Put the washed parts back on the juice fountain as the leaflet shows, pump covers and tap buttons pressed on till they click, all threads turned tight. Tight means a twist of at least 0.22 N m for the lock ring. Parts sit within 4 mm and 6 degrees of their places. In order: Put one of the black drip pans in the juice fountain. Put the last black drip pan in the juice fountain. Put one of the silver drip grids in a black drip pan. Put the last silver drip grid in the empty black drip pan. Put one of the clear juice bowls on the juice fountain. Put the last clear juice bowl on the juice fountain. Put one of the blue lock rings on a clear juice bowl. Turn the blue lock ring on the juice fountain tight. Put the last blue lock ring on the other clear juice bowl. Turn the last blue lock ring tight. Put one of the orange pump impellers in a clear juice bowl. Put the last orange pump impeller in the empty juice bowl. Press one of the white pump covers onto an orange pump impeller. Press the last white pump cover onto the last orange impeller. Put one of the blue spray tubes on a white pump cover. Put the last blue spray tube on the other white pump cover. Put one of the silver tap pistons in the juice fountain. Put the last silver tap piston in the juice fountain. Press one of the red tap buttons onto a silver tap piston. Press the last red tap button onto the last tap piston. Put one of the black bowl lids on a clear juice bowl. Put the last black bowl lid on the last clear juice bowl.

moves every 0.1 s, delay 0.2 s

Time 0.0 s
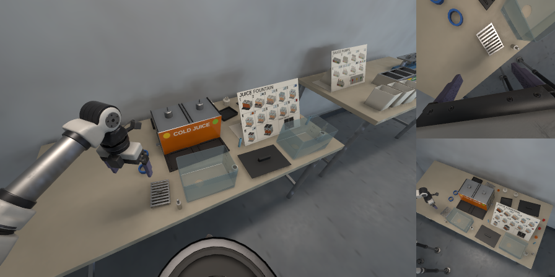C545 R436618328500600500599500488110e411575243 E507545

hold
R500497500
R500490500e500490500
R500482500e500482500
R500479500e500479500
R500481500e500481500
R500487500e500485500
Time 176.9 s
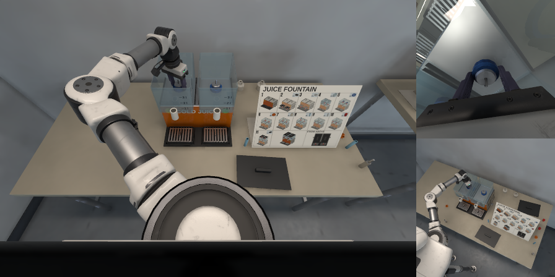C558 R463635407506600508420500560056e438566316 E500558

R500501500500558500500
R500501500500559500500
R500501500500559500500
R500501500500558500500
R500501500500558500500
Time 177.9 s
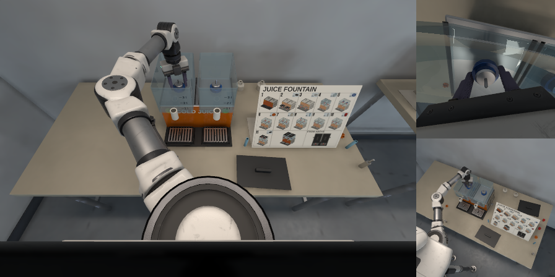C558 R463636407503599490596500529056e447571324 E500558

hold
R500500500500502500500
hold
hold
R500500500500500500513
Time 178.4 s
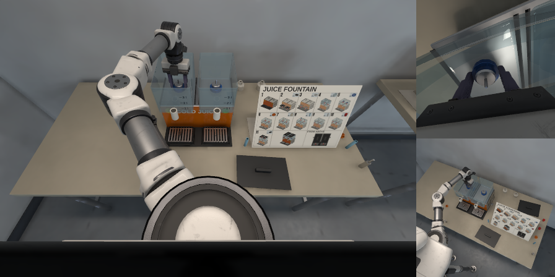C558 R463636407499599490599500488056e448571324 E500558

hold
hold
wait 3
R501500500500496500500
R501500500500477500500
R500500500500456500500
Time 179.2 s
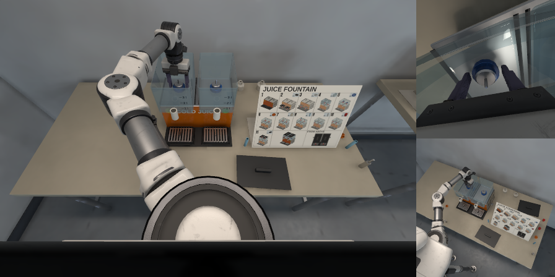C558 R463636407499599490599500488069e448571324 E500558

R499500500500447500500
R500500500500445500500
R500501501500445500500
R500501501500445500500
R500500500500445500500
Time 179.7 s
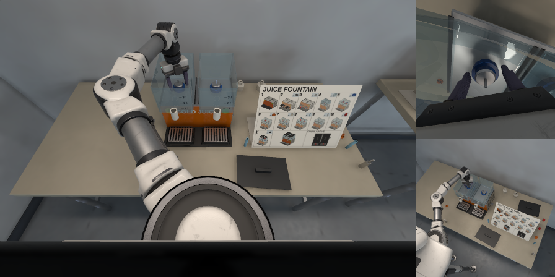C558 R464636407506599492580500560069e446571323 E500558

R499499500500445500500
R500500500500445500500
R500500500500445500500
R500500500500445500500
R499500500500445500500
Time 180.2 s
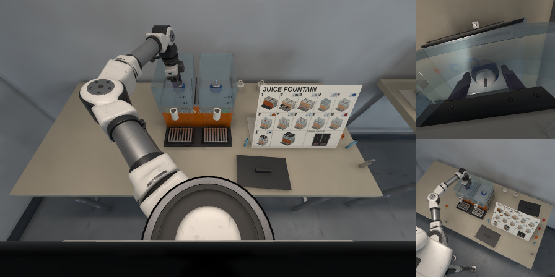C558 R464636407510600501489500599069e440570319 E500558

R500500500500445500500
R500499500500445500500
R500500500500445500500
R499500499500445500500
R499500500501445500500
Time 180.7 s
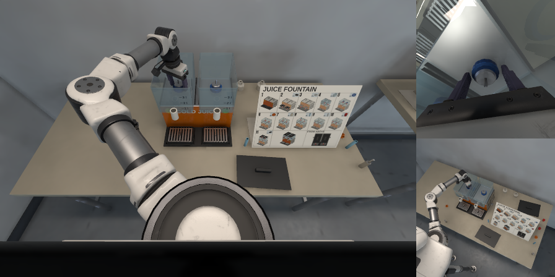C558 R463636407504600509409500541069e438566316 E500558

R500500500500445500500
R501500500500445500500
R501500500500449500494
R500500499500468500500
hold
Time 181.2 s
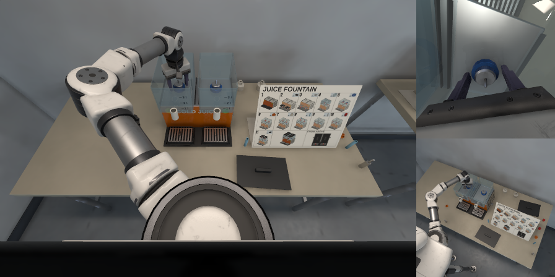C558 R463636407494600508418500442069e441561318 E500558

hold
R500500500500500500494
hold
R499500500500500500494
hold
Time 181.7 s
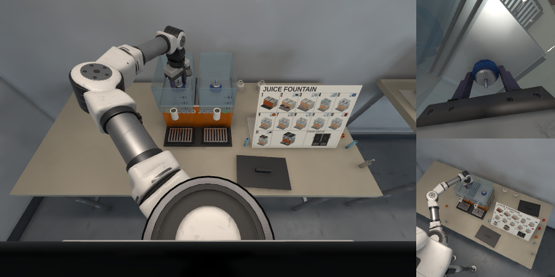C558 R463636407492600506438500422057e442561319 E500558

R499500500500504500494
R499500500500523500500
R499500500500544500500
R499500501500554500500
R499500501500556500500
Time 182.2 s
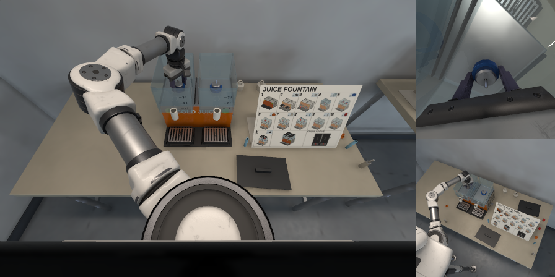C558 R463636407493600507427500431056e441561318 E500558

R499500501500556500500
R500500501500556500500
R500500501500556500500
R500500501500556500500
R500500501500556500500
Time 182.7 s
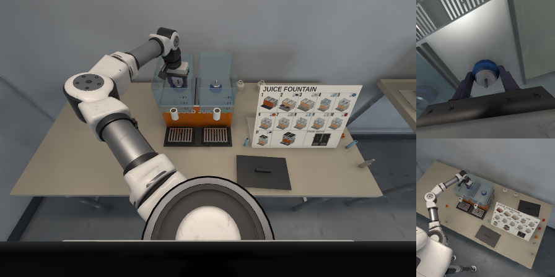C558 R463636407502600509404500527056e438565316 E500558

R500500501500556499500
R500500501500556499500
R501500501500556500500
R501500501500556500500
R501500500500556500500
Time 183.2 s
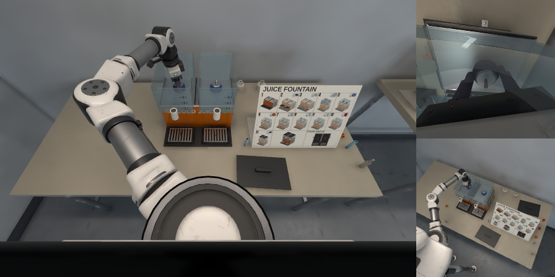C558 R463636407509600502476500597056e440570318 E500558

R501500500500556500500
R501500500500556500500
R501500500500556500500
R501500500500552500500
R501500500500533500500
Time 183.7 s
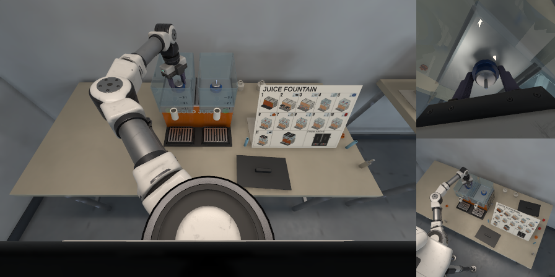C558 R463636407507600493572500569056e445571322 E500558

R500500500500514500500
hold
hold
R501500500500501500514
hold
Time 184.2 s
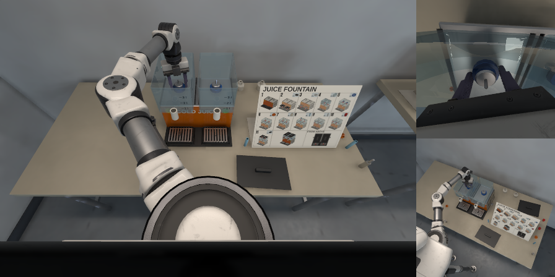C558 R463636407503600491596500527057e447571324 E500558

hold
hold
hold
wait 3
R499486500
R499471500500500500494
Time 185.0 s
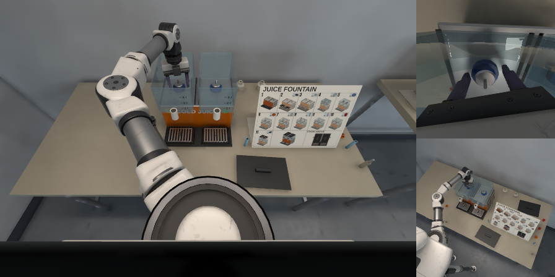C558 R464636407503600490596500526071e447571324 E500558

R500458500
R500451499
R499448499
R497448496500499500494
R493450490500498500500
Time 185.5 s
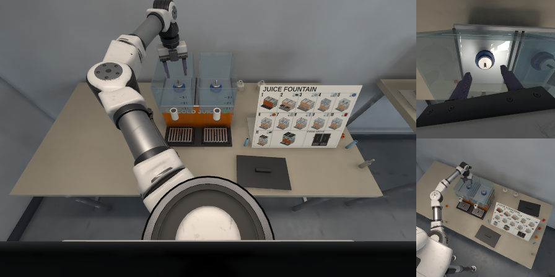C558 R463617407503600491596500526065e448563323 E500558

R486455482500496500494
R478466472501493500500
R472478465501492501494
R469489461501491501500
R468496459501490500500
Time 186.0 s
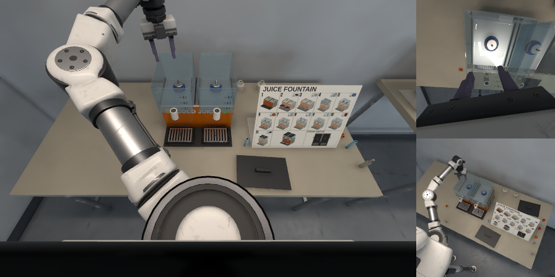C558 R456593397503600493594500534047e442550316 E500558

R467503458501490500500
R468507459502490501500
R468511460501490501500
R468514460501491500500e479502454
R469517461501491500500
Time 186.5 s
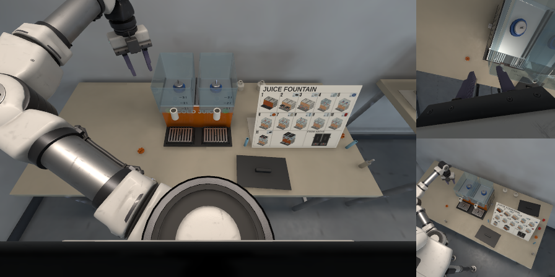C558 R439593375502600497586500551047e423548292 E500558

R470520462501490501500
R472526465501491501500
R475531467501492501500
R479535473501493501500
R484538480501494501500
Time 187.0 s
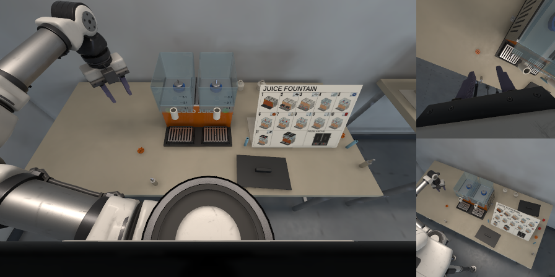C558 R422604354501600499576500565047e413550267 E500558

R489541487
R493542492500498500500
R497543496
R499543498
R500543500
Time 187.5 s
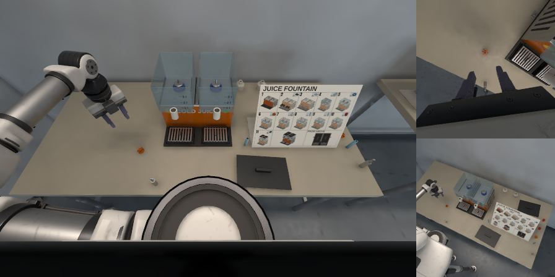C558 R416626346500600501571499571047e410561256 E500558

R500543500
R500544500
R500544500
R500543500
R500541500
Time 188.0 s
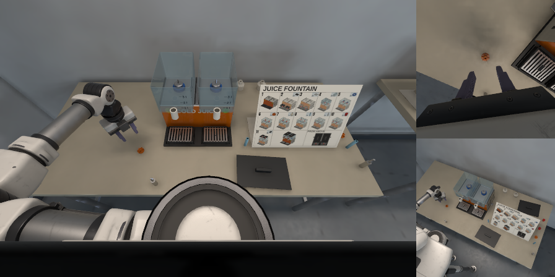C558 R416651345500600500571500571047e409572257 E500558

R500535500
R500527500
R500514500
hold
R500500500
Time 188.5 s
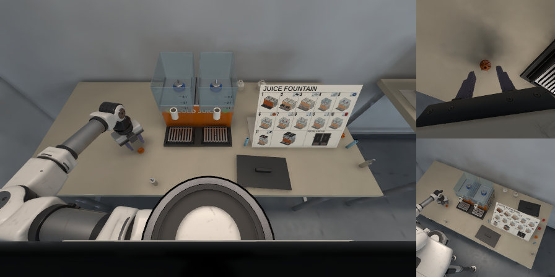C558 R416669345500600500571500571047e410583259 E500558

hold
R500502500
R500511500
R500522499
R500526499
R500522499
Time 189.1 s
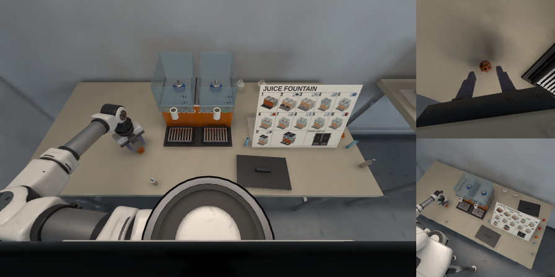C558 R416672345500600500571500571047e410584260 E500558

R500512500
R501504500
hold
R500500500500500501460
R499500500500500501460
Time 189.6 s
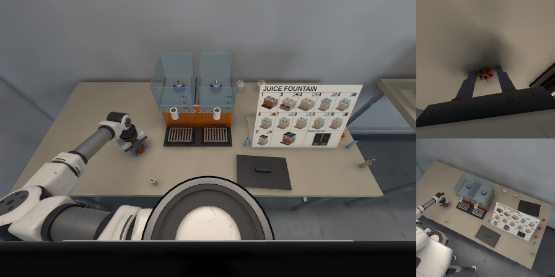C558 R416681345500600500571500571047e411589261 E500558

R500500500500500500460
hold
R500500500500500500464
hold
hold
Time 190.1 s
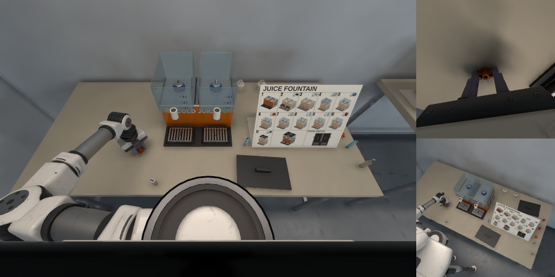C558 R416681345499600500571500571030e411589261 E500558

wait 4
R500489500e499497496
R500478500e498491494
R500470500e498486496
R500467500
R500472500
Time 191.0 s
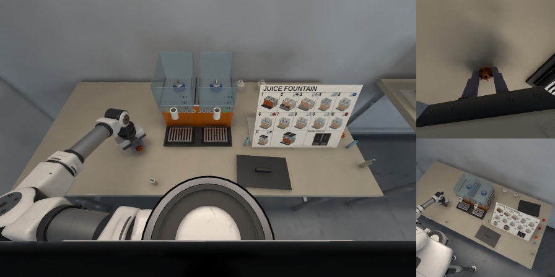C558 R416675345499600501571500571030e410587260 E500558

R500480500
R500489500
hold
hold
hold
